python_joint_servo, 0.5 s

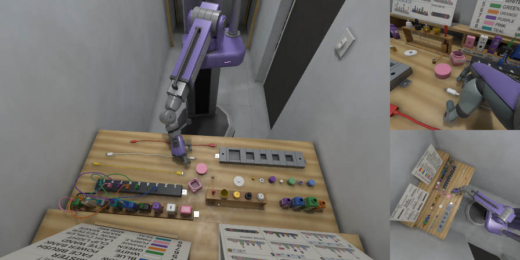R joints 28 68 49 50 -47 -37, 610 -141 23, 8 48 -88, 99 -17 0, 31, tips 15 13 110, 15 82 112, 6 36 87, -8 32 78, -18 33 70. Torso joints 692. Base. Camera 1028 -141 891, -55 4 -83, 9 100 -2
arm.servo_j([0.491, 1.181, 0.049, 0.865, -0.823, -0.647])
arm.gripper.move(0.031)
arm.move_thumb(0.015, 0.013, 0.110)
arm.move_index(0.015, 0.082, 0.112)
arm.move_middle(0.006, 0.036, 0.087)
arm.move_ring(-0.008, 0.032, 0.078)
arm.move_little(-0.018, 0.033, 0.070)
torso.move(0.692)
base.move(0.000, 0.000, 0.000)

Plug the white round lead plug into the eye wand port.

arm.servo_j([0.493, 1.176, 0.050, 0.873, -0.822, -0.653])
arm.gripper.move(0.012)
arm.move_thumb(0.017, 0.026, 0.104)
arm.move_index(0.017, 0.069, 0.105)
